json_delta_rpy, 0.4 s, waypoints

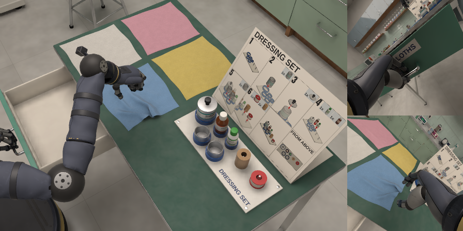R 650 -205 971, 0 0 -100, 100 5 0, 50, tips 16 15 125, 24 80 126, 6 79 125, -10 40 66, -21 39 59. L 259 40 704, 54 -4 -84, -84 7 -54, 0, tips 16 -38 124, 25 -51 125, 4 -51 125, -12 -54 121, -27 -52 109. Base. Camera 303 -891 1895, 35 46 -82, 79 -62 0

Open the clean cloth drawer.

{"right": {"position": {"x": -0.8, "y": -1.1, "z": 0.3}, "rotation": {"roll": 0.3, "pitch": -0.2, "yaw": -0.4}, "thumb": {"thumb_x": -0.1, "thumb_y": -0.3, "thumb_z": 0.0}, "index": {"index_x": 0.0, "index_y": 0.8, "index_z": 0.0}, "middle": {"middle_x": -0.1, "middle_y": 0.1, "middle_z": 0.5}, "ring": {"ring_x": 0.0, "ring_y": -0.1, "ring_z": -0.1}, "little": {"little_x": 0.2, "little_y": 0.0, "little_z": 0.0}}, "left": {"position": {"x": -12.2, "y": -1.7, "z": 2.6}, "rotation": {"roll": -0.3, "pitch": 0.3, "yaw": -0.2}, "thumb": {"thumb_x": 2.9, "thumb_y": -28.5, "thumb_z": -14.2}, "index": {"index_x": -5.1, "index_y": 15.8, "index_z": -7.7}, "middle": {"middle_x": 0.9, "middle_y": 6.4, "middle_z": -4.7}, "ring": {"ring_x": 0.5, "ring_y": 3.6, "ring_z": -1.2}, "little": {"little_x": 0.5, "little_y": 1.9, "little_z": -0.6}}, "base": {"forward": -0.7, "left": 0.0, "turn_left": -0.1}}
